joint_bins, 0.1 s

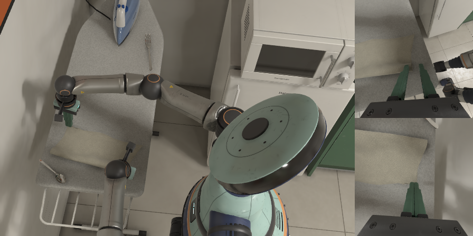R joints 87 30 -81 43 -99 89 -67, 613 -323 921, 7 -1 -100, 98 -19 7, 0. L joints 87 4 -93 90 -86 57 -19, 372 -162 917, -6 -50 -86, -98 21 -5, 27. Torso joints 321. Camera 236 572 2326, -1 -57 -82, -99 -8 7

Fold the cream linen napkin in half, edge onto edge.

128 127 127 128 128 128 108 38 128 128 128 128 128 128 128 87 128
